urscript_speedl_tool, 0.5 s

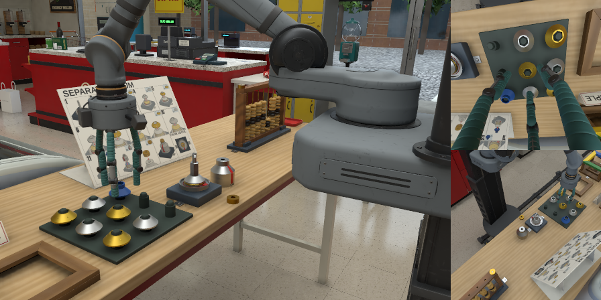R -236 362 856, 1 100 0, 5 0 -100, 69. Base. Camera 1263, 1 31 95, 100 -2 0

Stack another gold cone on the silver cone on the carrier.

speedl(in_tool([-0.008, 0.006, 0.046, 0.00, 0.00, -0.01]), a=5)
rq_move(117)
set_base([0.000, 0.000, 0.000])
